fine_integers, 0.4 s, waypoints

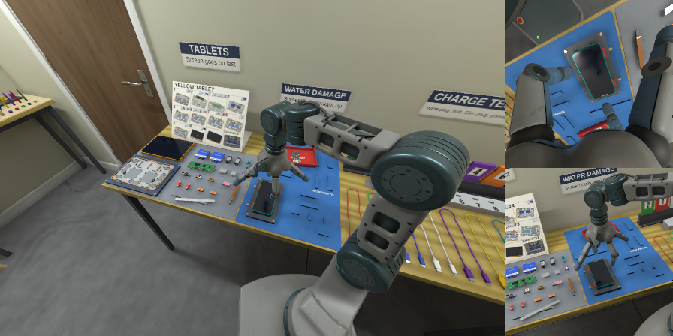R 431 83 128, 0 0 -100, 100 5 0, 83, tips 0 -51 157, 124 0 138, 0 51 157, -124 0 138. Base. Camera 21 161 632, 70 -2 -72, -3 -100 0
43146,8337,12776,21645,22696,8,8256,0,-5098,15733,12409,0,13805,0,5058,15723,-12371,0,13844,0,0,0

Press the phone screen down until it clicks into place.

40111,6847,14944,21657,22702,-70,8273,0,-5104,15729,12388,0,13814,0,5067,15715,-12390,0,13805,16,1,-3
